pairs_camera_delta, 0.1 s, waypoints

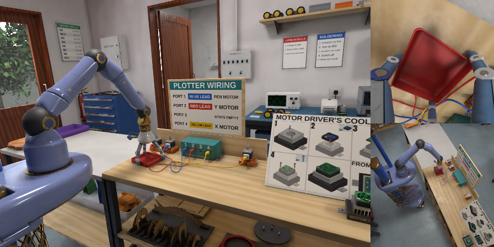R -197 181 1252, 6 97 24, 61 -23 76, 141, tips 0 -71 148, 72 40 146, -71 41 146. Base. Camera 485, -6 -97 -24

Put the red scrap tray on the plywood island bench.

position x=+9 y=+2 z=-6 rotation rx=+0.4 ry=+0.0 rz=-0.2 grip=-14 thumb thumb_x=+0 thumb_y=+10 thumb_z=+2 index index_x=-20 index_y=-7 index_z=+6 middle middle_x=+19 middle_y=-7 middle_z=+6 | base forward=+0 left=+1 turn_left=+0.0
